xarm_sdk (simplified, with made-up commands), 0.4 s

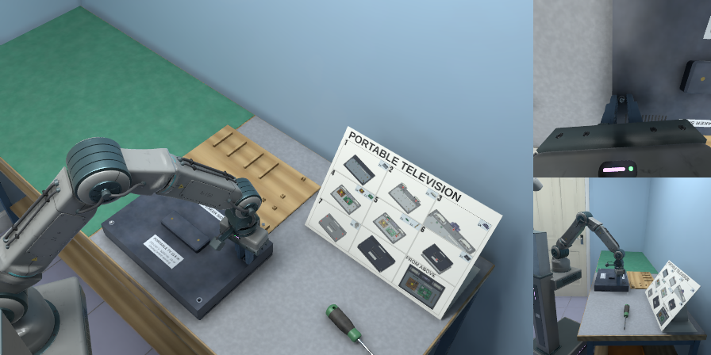R 110 -529 65, -1 0 -100, 79 61 0, 16. Base. Camera -691 -348 1286, 63 -19 -75, -29 -96 -1
arm.set_servo_cartesian([109.7, -529.1, 65.4, -179.9, -0.3, 127.5])
arm.set_gripper_position(122)
base.move(0.0, 0.0, 0.0)

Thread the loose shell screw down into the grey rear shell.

arm.set_servo_cartesian([109.5, -529.1, 65.6, -180.3, -0.3, 181.2])
